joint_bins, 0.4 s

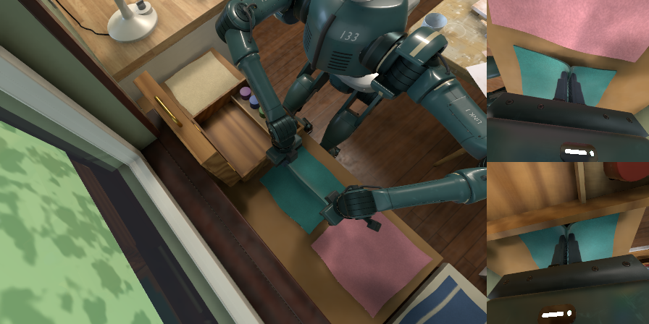R joints 110 -12 -119 79 -60 56 -13, 404 145 41, 0 14 -99, -100 -1 0, 5. L joints 110 74 -119 108 -81 75 -59, 406 352 42, -1 -14 -99, 100 -1 -1, 5. Torso joints 262. Base. Camera 635 324 829, -14 -33 -93, -77 63 -10

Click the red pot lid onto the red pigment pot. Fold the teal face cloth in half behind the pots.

143 134 144 128 138 147 124 9 143 129 144 127 140 156 130 10 128 128 128 128
